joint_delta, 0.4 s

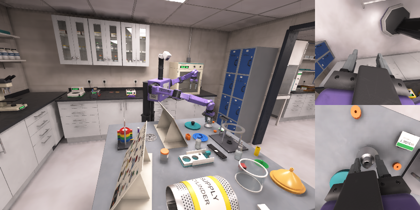R joints 90 12 66 39 -40 -78 -24, 683 -130 59, 8 19 -98, 93 -38 0, 46. L joints 103 77 104 117 -14 -148 34, 400 331 312, 0 0 -100, -94 -34 0, 58. Torso joints 821. Base. Camera 705 -1506 646, -39 86 -32, 91 42 4

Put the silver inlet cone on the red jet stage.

R501499500499501499500475 B500500500
